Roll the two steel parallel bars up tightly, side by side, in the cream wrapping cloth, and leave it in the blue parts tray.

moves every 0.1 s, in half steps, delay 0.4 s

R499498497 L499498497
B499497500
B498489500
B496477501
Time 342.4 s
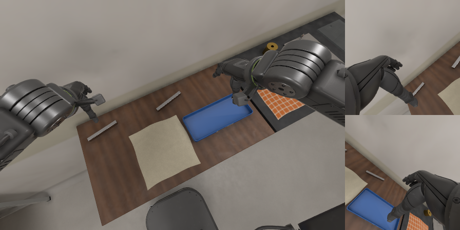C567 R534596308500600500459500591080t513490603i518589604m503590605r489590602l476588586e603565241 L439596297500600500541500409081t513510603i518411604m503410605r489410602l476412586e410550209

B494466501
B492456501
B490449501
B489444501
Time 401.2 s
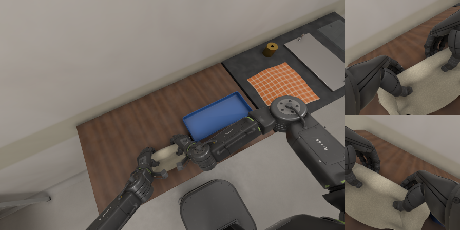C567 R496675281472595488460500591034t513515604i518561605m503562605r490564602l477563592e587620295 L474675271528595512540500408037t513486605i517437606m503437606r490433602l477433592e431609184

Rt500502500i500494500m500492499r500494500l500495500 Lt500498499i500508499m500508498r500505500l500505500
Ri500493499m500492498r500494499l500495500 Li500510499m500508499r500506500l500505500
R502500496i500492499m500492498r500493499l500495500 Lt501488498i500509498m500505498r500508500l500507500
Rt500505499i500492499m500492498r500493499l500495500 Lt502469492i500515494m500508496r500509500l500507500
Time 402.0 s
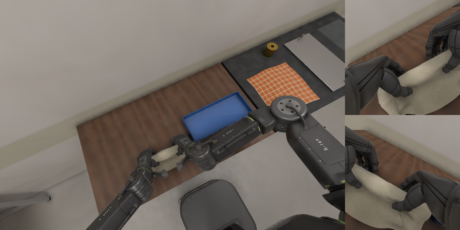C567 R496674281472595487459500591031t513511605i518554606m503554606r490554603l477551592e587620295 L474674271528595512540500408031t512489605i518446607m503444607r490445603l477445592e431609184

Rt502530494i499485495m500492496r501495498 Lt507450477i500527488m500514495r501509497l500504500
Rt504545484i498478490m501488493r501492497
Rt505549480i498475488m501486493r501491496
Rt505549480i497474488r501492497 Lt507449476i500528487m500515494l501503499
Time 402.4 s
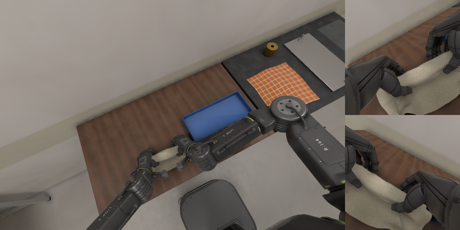C567 R496674281472595488459500591031t513508605i518552606m503551607r489551603l476544592e587620295 L475674271528595512539500408029t512488605i517447606m504445605r489445603l477449592e431609184

Ri496473488m500485493l500498500
Rt505551478i496471487m499482492l500496500
Ri497470486 Li499528487m501515494
Ri497469486r501491496 Ll501502500
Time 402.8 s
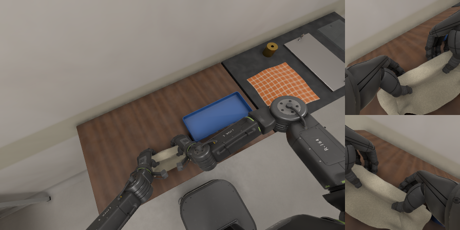C567 R496674281472595488459500591029t513510605i520551606m504551606r489551603l477545592e587620295 L475674271529595512539500408029t512488605i516447606m504446605r489446603l476452592e431609184

Rt505552477i496469485l500498500
Rm495481491 Li498528487m500515494
R501502498t505553477i496468485 Lt506448476
Rm497481491r500492497
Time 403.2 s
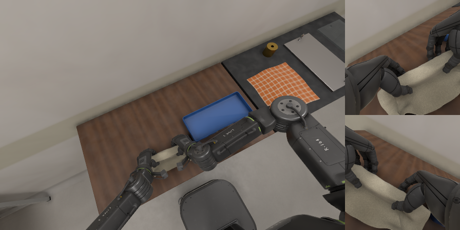C567 R496674281471595488460500591028t514510605i519551607m509550607r490551603l477541592e587620295 L474674271529595512539500408029t512488605i518447606m504446605r489446603l476453592e431609184

Ri496467484m499480490 Li498529487m501516494
Rt506554476i496467484m501479490 Li498529486l501502500
Lt506447475
R503494499e495488502 L503494499i498529486m500516493
R503480499i496466483m500479489e495468506 L504480502l501502499
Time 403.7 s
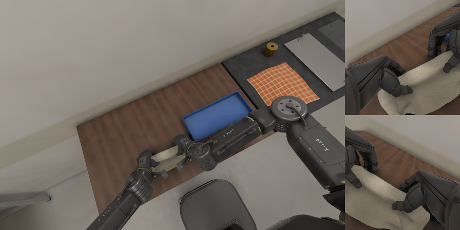C567 R496674281471595488460499592028t513510605i519551608m503550608r489551603l477540592e587620295 L474674271528595512539500408029t512488605i518447607m503446606r489446603l476454592e431609184

R507458504e496438512 L508458506
R515430510t506555476e503412515 L514430512i498530486l501502499
R523414516m501479489e517402515 L525416517m501517493e499468520
R531412523e528402512 L531410523e501466532
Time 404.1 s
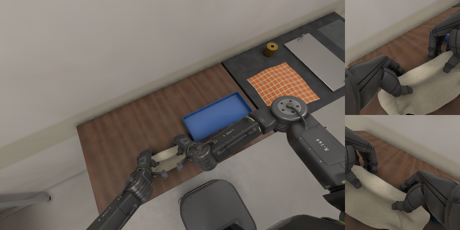C567 R496674281471595488460499591028t513510605i519551608m505550608r489551603l477540592e587619295 L474674271529595512539500408029t512488605i518447607m504446606r489447603l476454593e431609184

R543420538t506555475e552418509 L543418538i498530485l501502500e507468556
R559438555m501478489e577442508 L560436554500498500500t507446474e514478586
R575458573500498500500 L576458571e526486610
R587478584 L589476580500496500500e540492627
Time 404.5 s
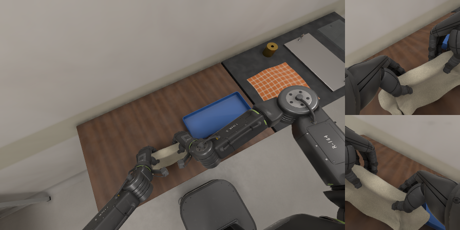C567 R498665282471595488460500591028t513509605i518551608m503549608r489550603l477540592e588607298 L476665273529595512539500408029t512488605i518448607m504447606r489446603l476455592e431606185

R593490586i496466483m501478488e614506494 L593488585502496501500m499517492e546500628
R593494586500498500500t506556475e610508487 L593494585502496501500e559504625
R591496586e602506481 L592496584502496501500i498531485e567506614
R591496586500496500500e593498476 L592496584l501501500e574506609
